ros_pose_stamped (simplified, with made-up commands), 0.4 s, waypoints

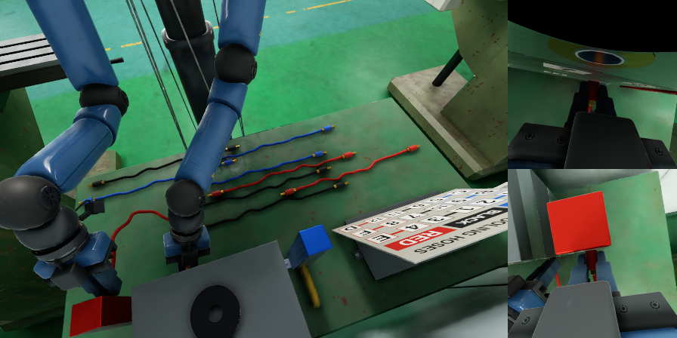R 626 -271 185, 47 1 -88, 1 -100 0, 15. L 624 -152 64, 50 -29 -82, 1 -94 34, 15. Base. Camera 726 10 667, -49 11 -87, 28 96 -4
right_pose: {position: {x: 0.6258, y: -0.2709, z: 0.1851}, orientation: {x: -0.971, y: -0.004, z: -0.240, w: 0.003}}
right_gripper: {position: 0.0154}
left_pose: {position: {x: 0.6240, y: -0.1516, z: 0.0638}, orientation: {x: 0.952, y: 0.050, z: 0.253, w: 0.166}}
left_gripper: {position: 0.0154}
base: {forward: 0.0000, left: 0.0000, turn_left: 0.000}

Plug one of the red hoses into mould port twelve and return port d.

right_pose: {position: {x: 0.6217, y: -0.2706, z: 0.1845}, orientation: {x: -0.968, y: -0.004, z: -0.249, w: 0.003}}
right_gripper: {position: 0.0000}
left_pose: {position: {x: 0.6192, y: -0.1516, z: 0.0632}, orientation: {x: 0.950, y: 0.052, z: 0.260, w: 0.166}}
left_gripper: {position: 0.0000}
base: {forward: 0.0004, left: 0.0001, turn_left: 0.001}
